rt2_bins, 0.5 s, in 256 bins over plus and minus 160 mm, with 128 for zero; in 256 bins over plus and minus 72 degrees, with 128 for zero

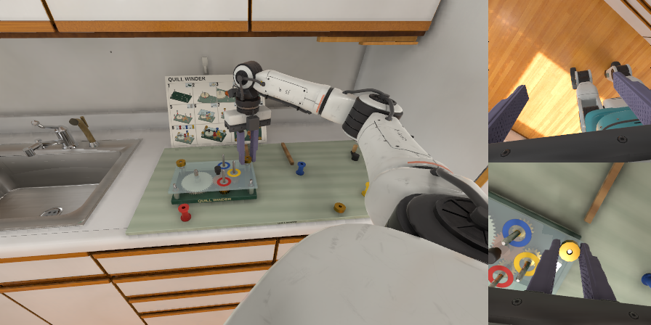R 459 -504 79, 0 0 -100, -47 -88 0, 29. L 319 192 244, 0 0 -100, 0 -100 0, 128. Base. Head -51 35. Camera 125 -69 447, 51 -64 -57, -78 -62 0

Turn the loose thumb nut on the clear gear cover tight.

0 128 128 128 128 128 29 255 128 128 128 128 128 128 0 128 128 128 128 128
